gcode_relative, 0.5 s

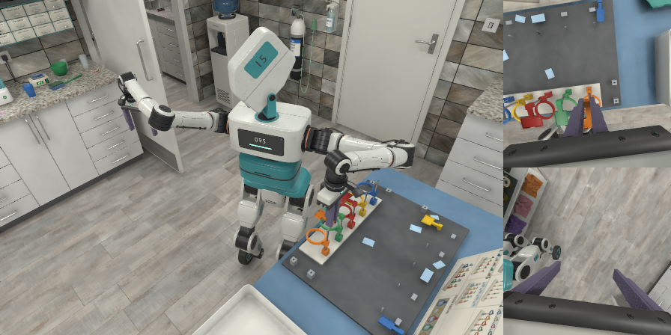R 168 -604 234, 0 0 -100, 0 -100 0, 128. L 378 357 203, 0 4 -100, 94 -35 -1, 14. Base. Camera 1155 441 1079, -69 -33 -64, -40 92 -5

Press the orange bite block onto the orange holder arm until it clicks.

T1 G91 G1 X1.7 Y0.1 Z-0.3
T2 G91 G1 X-0.6 Y0.4 Z0.1 A0.0 B0.0 C0.0 S0.5
M100 (base) 0.0 0.0 -0.7
